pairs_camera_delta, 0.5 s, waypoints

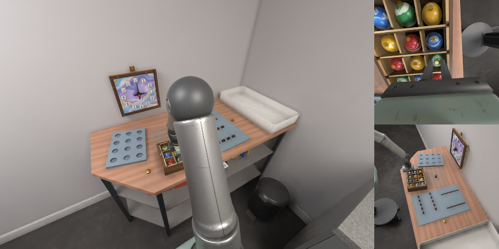R -39 178 797, 7 77 63, 37 57 -74, 19. Camera 704, 0 -78 -62

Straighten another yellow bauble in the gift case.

position x=-6 y=-32 z=+5 rotation rx=-2.8 ry=-4.0 rz=+5.0
